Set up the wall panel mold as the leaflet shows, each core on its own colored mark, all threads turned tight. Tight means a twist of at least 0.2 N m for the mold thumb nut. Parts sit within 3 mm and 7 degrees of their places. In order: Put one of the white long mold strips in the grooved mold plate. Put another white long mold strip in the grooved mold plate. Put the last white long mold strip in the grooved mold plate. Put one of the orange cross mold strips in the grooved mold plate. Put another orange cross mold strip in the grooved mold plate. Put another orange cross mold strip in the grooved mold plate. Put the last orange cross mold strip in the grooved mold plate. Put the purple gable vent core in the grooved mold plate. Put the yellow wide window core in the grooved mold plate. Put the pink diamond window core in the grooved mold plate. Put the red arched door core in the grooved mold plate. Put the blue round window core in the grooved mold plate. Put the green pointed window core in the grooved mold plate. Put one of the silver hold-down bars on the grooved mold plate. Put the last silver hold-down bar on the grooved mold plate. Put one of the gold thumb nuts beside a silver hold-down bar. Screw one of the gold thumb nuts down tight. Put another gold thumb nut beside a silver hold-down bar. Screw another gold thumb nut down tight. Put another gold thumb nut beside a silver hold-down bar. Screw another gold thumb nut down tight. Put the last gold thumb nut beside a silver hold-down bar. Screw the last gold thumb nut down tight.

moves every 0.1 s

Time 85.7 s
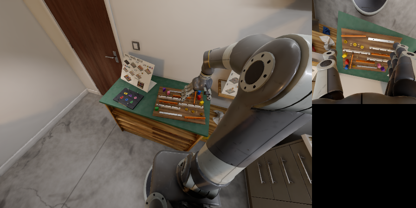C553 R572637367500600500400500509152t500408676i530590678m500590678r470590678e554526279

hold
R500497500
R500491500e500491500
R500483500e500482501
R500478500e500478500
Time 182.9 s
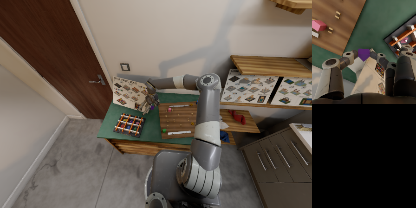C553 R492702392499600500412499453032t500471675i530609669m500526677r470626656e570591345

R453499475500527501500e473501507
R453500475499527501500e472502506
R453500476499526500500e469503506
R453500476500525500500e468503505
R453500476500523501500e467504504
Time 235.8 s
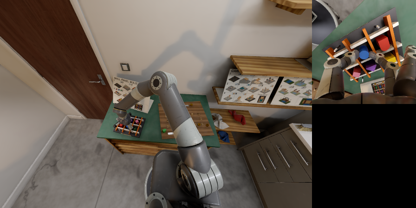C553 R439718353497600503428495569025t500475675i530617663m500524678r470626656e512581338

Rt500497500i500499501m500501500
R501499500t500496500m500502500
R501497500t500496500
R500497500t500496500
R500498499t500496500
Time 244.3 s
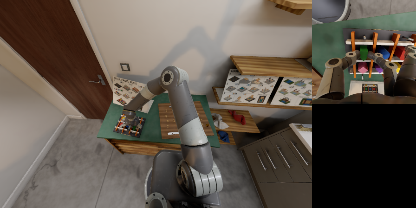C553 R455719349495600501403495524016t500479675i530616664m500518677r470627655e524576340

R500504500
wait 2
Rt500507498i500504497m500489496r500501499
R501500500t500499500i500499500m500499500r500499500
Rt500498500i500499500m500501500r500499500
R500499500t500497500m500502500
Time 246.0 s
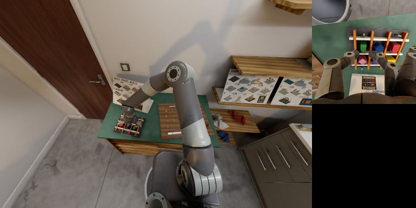C553 R455707349495600501403495524026t500474676i530623659m500524678r470622659e528568337

Ri500501498r500503497
R500499500i500504497
Rm500501500r500504496
Rt500490504m500510503
Rt500470507i500502498m500531506
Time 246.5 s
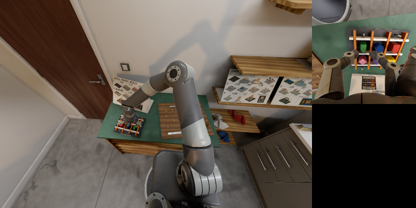C553 R455706349495600501403495524037t500470678i530625657m500530680r470622660e528568336

Rt500448504m500552503
Rt500444497m500553497r500503497
Rt500460495i500499501m500538494
Rt500479495
Rt500488496r500503497
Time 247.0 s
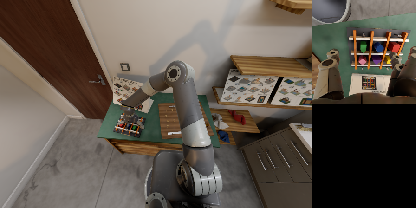C553 R455706349495600501403495524152t500412678i530625657m500589679r470621660e528568336

Rt500494497
R502500500t500501498m500496499r500504496
R509501499t500511499m500488499
R519501498
R533502498t500510499m500489499
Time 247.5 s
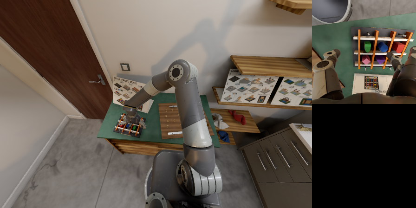C553 R461707348495600501403495524137t500418676i530624657m500578678r470620661e531567336

R545503497500499500500t500508499m500488500e528489497
R550503496500490500500t500508499m500487500e534490497
R551503495500480500500t500507500m500487500e536492496
R550503496500474499500t500507500m500487500e536494496
R547503496500470499500t500507500m500487500
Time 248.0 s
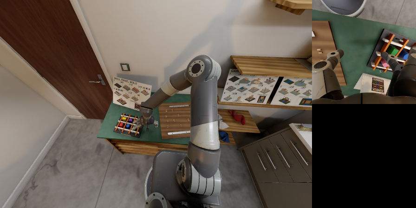C553 R488709346495600500401495491107t500428676i530624657m500559678r470620661e549562334

R544504496500468499500t500508500m500487500
R541503497500469499500t500509500m500487498
R538502498500469499500t500510500m500488492
R537503497499469499500t500510500m500487486
R537503497499469499500t500510500m500488485
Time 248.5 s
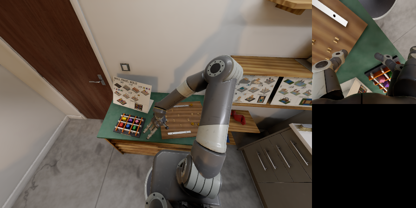C553 R510710344496600497424495435074t500441676i530624657m500538667r470620661e566560330

R537502497500468499500t500510500m500489490e528500491
R538502497500468500500t500510499m500490495
R539503497500469500500t500512493m500491499
R541503497500469499500t500512488m500494500
R543503496500469499500t500511485
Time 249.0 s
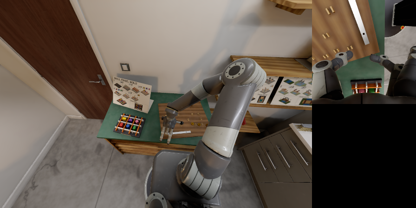C553 R532712342499600496475495403043t500458668i530624657m500525660r470620661e581560324

R547504496500470500500t500512488
R549505495500473500500t500509492
R546509496500483499500t500508497
R538513497500493499500t500506500e519506492
R524514498500498500500t500505501
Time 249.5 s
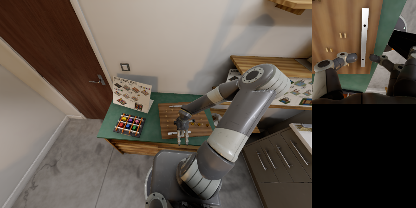C553 R556717340500600495509495401030t500471658i530624657m500524660r470620661e594560316

R512513499
R504508500t500502500
hold
hold
hold
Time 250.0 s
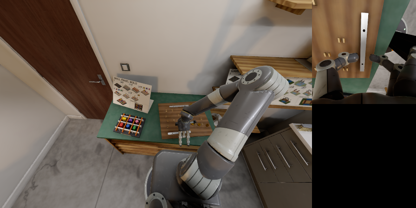C553 R557720340500600496509496401028t500473658i530624657m500524660r470620661e595563317

R499507500500500499500
R499514500
R499516501500500499500
R499514500
R500512499
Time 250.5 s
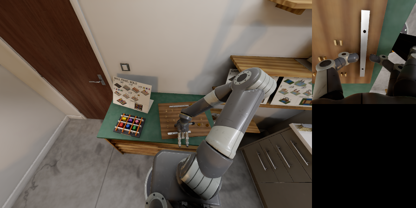C553 R557727340501600495509495401028t500473658i530624657m500524660r470620661e594568322

R500509500
R500507500
R500505500
hold
hold
hold
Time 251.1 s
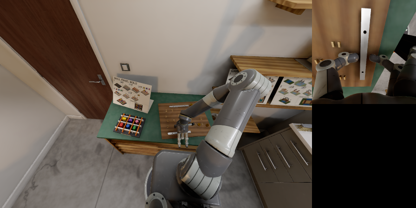C553 R557730340501600496509495401028t500473658i530624657m500524660r470620661e594571324

R500500500500501500500t500504500m500495500
hold
R500500500500499500500t500504500m500494500
Rt500504500m500494500
Rm500495500
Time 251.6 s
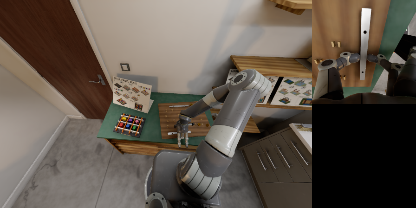C553 R557730340501600496510495401016t500478658i530624657m500517661r470620661e594571324

R500500500500501500500t500504500m500494500
Rt500504499m500494499
R500500500500499500500t500501499m500500499
R500500500500499500500t500502498i500498502m500495497r500503497
R500500500500501500500i500495504r500502498e504502499
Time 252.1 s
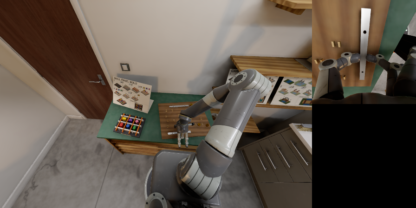C553 R557729340501600496509495401011t500480658i530624658m500514660r470619662e594571324

Rt500503499i500494505m500494498r500501499
Rt500503499
Ri500495504m500494497r500501499
Rt500504498i500495504m500493497r500501499
Ri500508493r500504497
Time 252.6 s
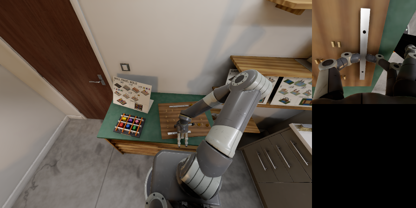C553 R557730340501600496509496400010t500480658i530616664m500514660r470616665e595571324

Rr500504497
hold
Rr500504497
Rr500504497
Rr500504497
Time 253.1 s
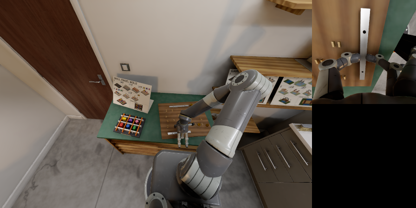C553 R557730340501600496509496400010t500480658i530626656m500514660r470621660e595571324

Rr500504496
hold
hold
hold
R500496500
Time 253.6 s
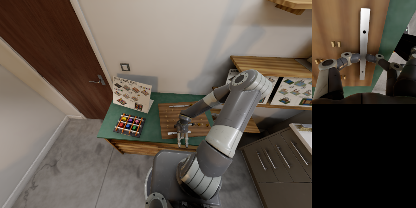C553 R557729340501600496509495400010t500480658i530626656m500514660r470620661e595571324

R500490500
R499482500
R496477502500499500500
R483474506
R468474511500500500500
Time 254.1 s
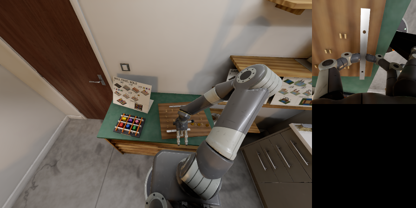C553 R552718342501600496509496401010t500480658i530626656m500514660r470620661e592563320

R457482516500502500500
R452493518500503500500e479507518
R450498518500504500500e478513523
R450499519500505500500e475513523
R449500519500505501500
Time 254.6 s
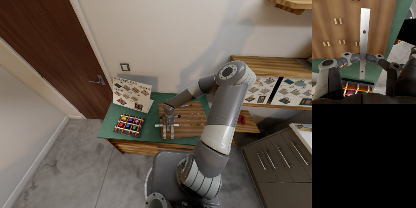C553 R525714352501600496502496400010t500480658i530626656m500514660r470620661e579565329

R448500518500506501500
R450500518500506500500
R450500518501506500500
R449499518501506501500
R450499518501506501500e471517515
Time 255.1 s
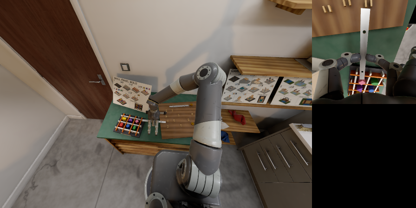C553 R497714362500600496490496401010t500480658i530626656m500514660r470620661e562573339

R451500518500507500500
R450500519500506500500
R449499519501505501500
R450499518501505501500
R451500518501504500500
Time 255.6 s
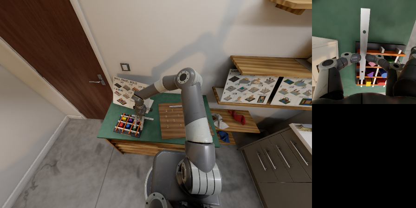C553 R469714372500600495479495402010t500480658i530626656m500514660r470620661e542583346

R450500518501503500500e464522505
R453500517501502501500
R460500515
R471501510
R482502506
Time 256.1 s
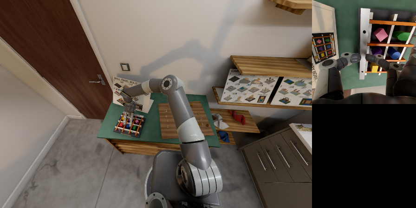C553 R447715380500600495476495403010t500480658i530626656m500514660r470620661e525594347

R492500504
hold
hold
R500500500
R500501500
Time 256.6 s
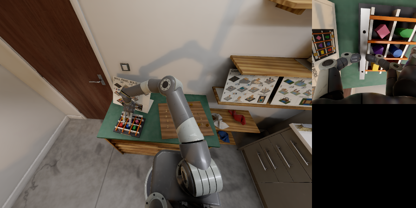C553 R446715381499600496476496403010t500480658i530626656m500514660r470620661e523595347

R500504499498500500500
R500507499496501501500
R500508499497501501500
R501506500
R500505499
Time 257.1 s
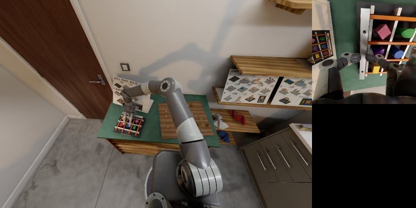C553 R446719380498600492475492403010t500480658i530626656m500514660r470620661e523598348

R500506500
R500506500
R500504500
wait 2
Rt500503498m500495497r500503497
Rt500501499m500498499r500501499
R501499500t500499500m500501500r500501500
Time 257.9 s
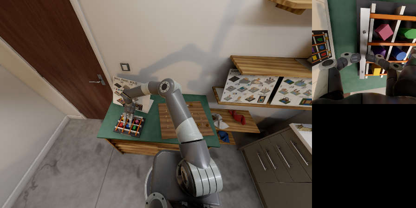C553 R446721380498600492475492403010t500480658i530626656m500514660r470619662e522600348

Rt500498500m500502500
R500498500t500496500m500504500
R500497500t500492500m500510500r500503498
R501490499t500495500i500499501r500504497
R505483498r500504497
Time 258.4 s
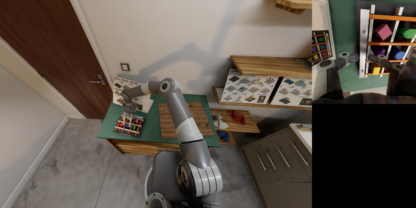C553 R446719380498600492475492403024t500474658i530626656m500521660r470622659e523598348

R520484492499500500500
R537490486r500501499e534478500
R548495484r500501499e541477499
R551498483e541479497
R551500485e540483496
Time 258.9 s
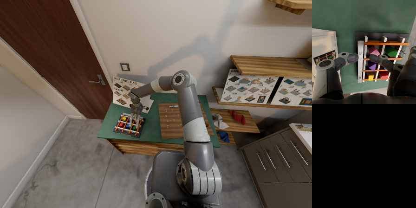C553 R466714373498600492475492403027t500473658i530625656m500524660r470624657e540586347

R551500489e539484494
R553500494e537486493
R554500499e537489492
R552500508e535493492
R550500515e532497492
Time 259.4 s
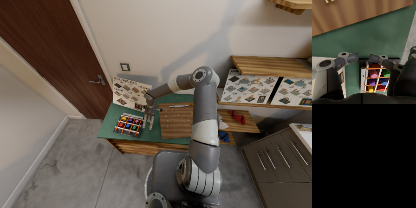C553 R495714371498600492476492403027t500473658i530625656m500524660r470625657e561579343

R546500521500504499500e529500493
R541500524500509499500e524502495
R534500523500519500500
R527500519500528500500
R523500516501532499500
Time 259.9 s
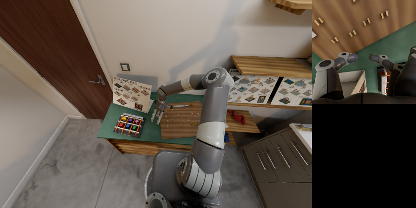C553 R516714383496600493450492414027t500473658i530625656m500524660r470625657e574579339

R520500514501533499500
R517499513500533499500
R517500512500532500500
R516500512501532500500
R516500511501532499500e504498497
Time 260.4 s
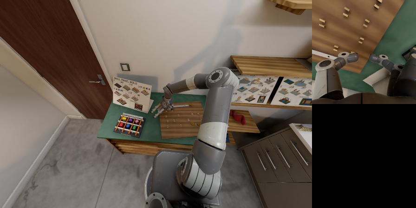C553 R526714390494600497408493461027t500473658i530625656m500524660r470625657e576577337

R515499511500532499500e503498498
R515500511500532500500
R515500511500532500500
R515500510500532499500
R515499510500532499500
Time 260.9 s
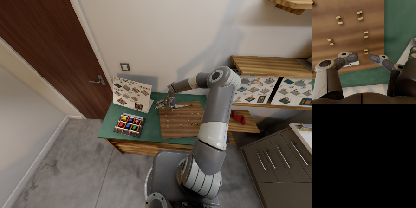C553 R534714397494600500403494522027t500473658i530625656m500524660r470625657e576576337

R515500510500532499500
R516500510500532500500
R516499511500532500500
R517499511500532499500
R517500511500532499500e497501501
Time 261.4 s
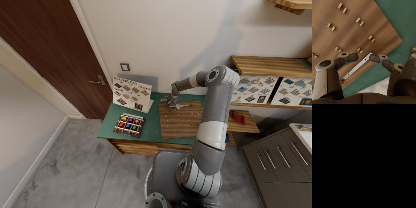C553 R543714402496600503435495576027t500473658i530625656m500524660r470625657e573574337

R519500512500532500500
R522500513500532500500
R526500516500530500500
R529501517500527500500
R533505518500516500500
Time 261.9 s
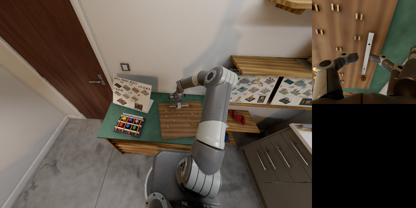C553 R557714411499600504488496599027t500473658i530625656m500524660r470625657e574576338

R532510518
R522514512
R510513506
R502508501
hold
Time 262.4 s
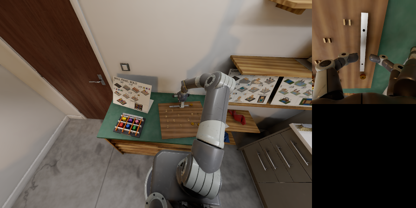C553 R566720416498600504492496600027t500473658i530625656m500524660r470625657e578585340

R500500500500500499500
hold
hold
R500507499
R501514499
